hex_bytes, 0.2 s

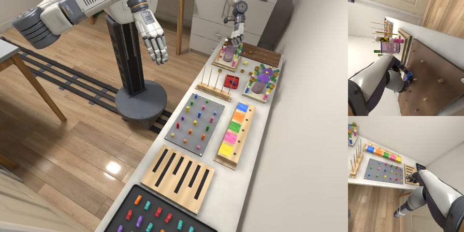R -54 428 601, 0 100 0, 61 0 -79, 96, tips 15 -12 123, 21 106 124, 4 106 125, -13 107 122, -28 104 102. L 437 695 1030, 48 79 -39, 63 0 78, 7, tips 15 -31 123, 16 -61 124, 6 -43 70, -10 -40 62, -21 -39 56. Base. Camera 1517, 3 81 58, 100 -4 0

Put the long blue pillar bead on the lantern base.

800800800800800800000800800800800800800800800800800800800800800800800800800800800800EC37F980D8037FF7EB8038008007F38017F37F0800800800800800800
